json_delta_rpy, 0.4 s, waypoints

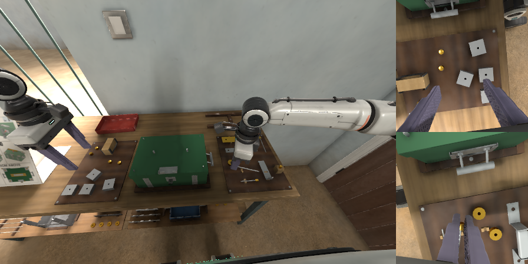R 405 -178 859, 0 1 -100, 93 -36 0, 9. L 448 371 942, 0 0 -100, -100 4 0, 76. Base. Head -6 46. Camera 150 -8 1323, 69 -7 -72, -10 -99 0

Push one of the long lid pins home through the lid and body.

{"right": {"position": {"x": 14.0, "y": -0.4, "z": 38.1}, "rotation": {"roll": -0.3, "pitch": 0.2, "yaw": -37.8}, "grip": 0.00}, "left": {"position": {"x": -0.1, "y": 0.1, "z": -0.4}}}
